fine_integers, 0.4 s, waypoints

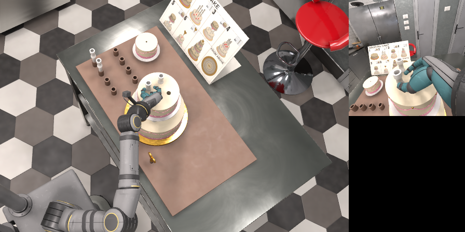R 558 221 291, 27 76 -59, 94 -33 0, 15, tips 13 20 104, 13 60 105, 5 36 61. Base. Camera 201 -299 1570, 27 28 -92, 83 -55 8
55835,22120,29093,-19727,-13934,-9934,1546,1278,1972,10419,1269,5953,10543,537,3604,6116,0,0,0

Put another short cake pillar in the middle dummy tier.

53773,23094,36020,-19716,-13944,-9923,2027,1285,1589,10418,1274,6234,10542,536,3622,6222,-2,-3,1
